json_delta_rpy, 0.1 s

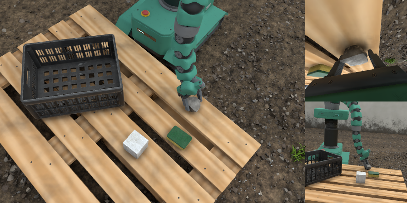R 442 426 168, 11 48 -87, -97 23 0, 70. Camera 1031 588 1217, -40 -26 -88, -61 79 4

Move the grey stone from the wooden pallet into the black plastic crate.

{"arm": {"position": {"x": -0.1, "y": -0.5, "z": 0.4}, "grip": 0.27}}
